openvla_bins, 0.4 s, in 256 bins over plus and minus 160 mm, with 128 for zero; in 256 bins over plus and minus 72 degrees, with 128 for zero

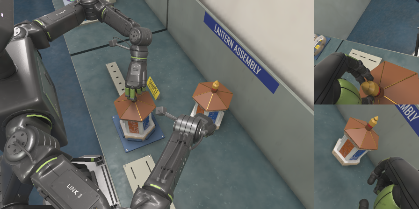R 130 107 825, 0 61 80, 60 -64 49, 17, tips 17 24 106, 17 69 108, 6 43 74, -10 40 66, -21 39 59. L -92 -42 939, 0 61 79, 18 -78 60, 20, tips 10 -30 124, 24 -66 125, 6 -63 124, -10 -43 56, -22 -42 51. Base. Camera 1731, 0 -61 -80

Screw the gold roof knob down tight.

128 128 128 128 128 128 45 128 128 128 128 128 128 128 128 128 128 128 128 128 128 128 128 128 128 128 98 88 72 128 131 128 128 126 128 128 125 128 128 128 128 128 128 128 128 128 128
